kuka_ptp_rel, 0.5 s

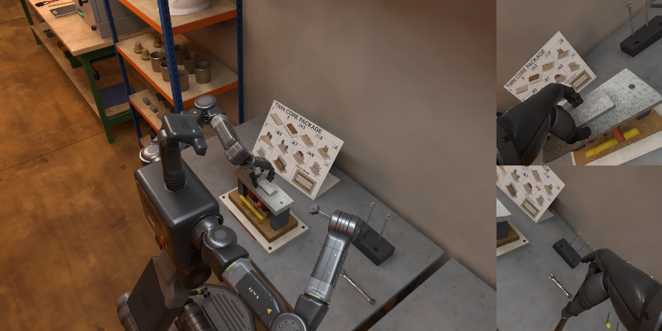R joints 82 91 -55 116 96 -77 10, 374 -392 1163, 0 0 -100, 95 31 0, 72, tips 15 -12 123, 16 106 124, 7 44 74, -10 40 66, -22 39 59. L joints 95 29 -87 132 59 -98 102, 367 46 1057, 0 -3 -100, -100 -3 0, 50, tips 15 -15 125, 24 -80 126, 6 -80 126, -10 -41 58, -22 -41 53. Torso joints 342. Base. Camera -285 -828 2185, 40 60 -69, 83 -56 0

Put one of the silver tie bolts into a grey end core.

R: PTP_REL {A1 1.08, A2 -5.52, A3 1.41, A4 -2.38, A5 -3.78, A6 -3.74, A7 4.79}
R: GRIP(48.6)
R: SET_thumb({thumb_x -0.4, thumb_y 18.3, thumb_z 1.0})
R: SET_index({index_x -0.4, index_y -14.9, index_z 1.1})
L: PTP_REL {A1 2.53, A2 0.00, A3 3.37, A4 -0.73, A5 4.46, A6 -1.48, A7 -1.47}
L: GRIP(46.6)
L: SET_thumb({thumb_x -0.1, thumb_y -1.1, thumb_z 0.1})
L: SET_index({index_x 0.0, index_y 3.3, index_z 0.0})
L: SET_middle({middle_x 0.0, middle_y 3.1, middle_z 0.1})
L: SET_ring({ring_x 0.1, ring_y 0.6, ring_z 3.1})
L: SET_little({little_x 0.0, little_y 0.4, little_z 2.4})
